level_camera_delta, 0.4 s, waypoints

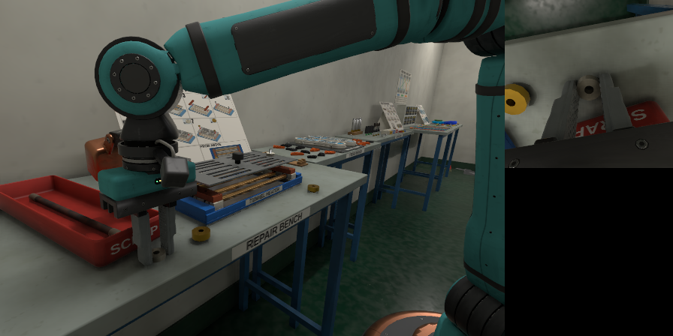R -127 204 314, 0 100 0, -63 0 -78, 23. Camera 217, 1 25 97, 100 -3 0

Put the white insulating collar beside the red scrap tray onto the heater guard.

R500441503500500500478
